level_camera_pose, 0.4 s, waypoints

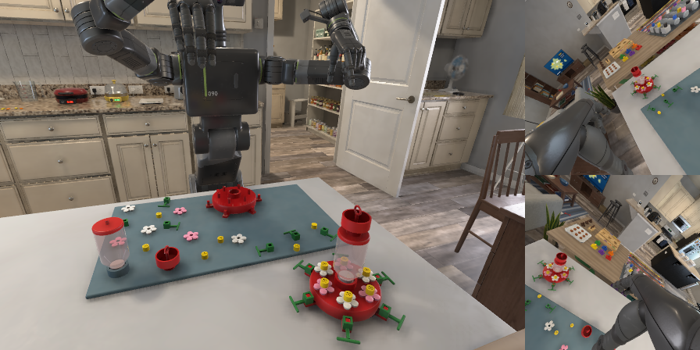R -111 7 571, 0 100 0, 31 0 -95, 96, tips 15 -12 123, 21 106 124, 4 106 125, -13 107 122, -28 104 102. L 228 60 851, 0 100 0, -31 0 95, 72, tips 15 12 123, 15 -105 124, 6 -44 74, -10 -40 66, -21 -39 60. Base. Camera 462, 1 39 92, 100 -2 0
R472502393500600500531500405096t500500500i500500500m500500500r500500500l500500500 L557515463500600500469500595072t500500500i500500500m500500500r500500500l500500500 B500500500

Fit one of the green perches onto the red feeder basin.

L556520458500600500469500595050t500485501i500519502l500500499
